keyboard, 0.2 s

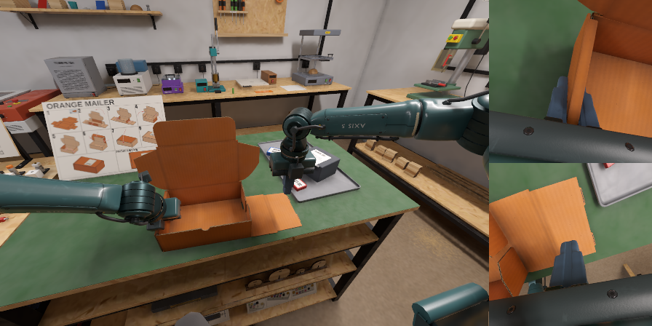R 126 377 399, 1 100 1, 99 -1 10, 0. L -230 447 353, -9 87 49, 98 0 18, 9. Base. Camera 472, 0 58 82, 100 0 0

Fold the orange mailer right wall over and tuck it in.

R> d33 f31 w5 q3 L> x9
